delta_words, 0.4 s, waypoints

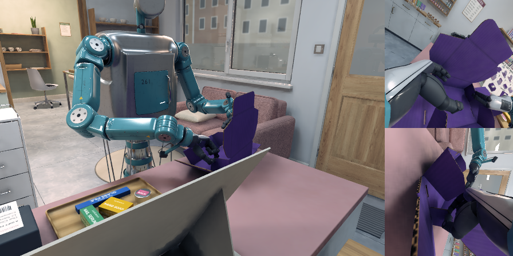R 95 376 784, 68 67 -29, 46 -9 88, 0, tips 17 38 105, 19 52 108, 7 45 63. L 175 319 968, -54 24 -80, -84 -19 51, 70, tips 15 -4 124, 21 -90 125, 4 -90 125. Base. Camera 1223, 1 31 95, 100 -2 0

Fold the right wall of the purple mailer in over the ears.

R left 1 down 5 tipaway 0 open 1t503510496i503488491m500500500 L down 10 near 1 tipaway 0 open 1t500500500i500500500m500500500 B500500500
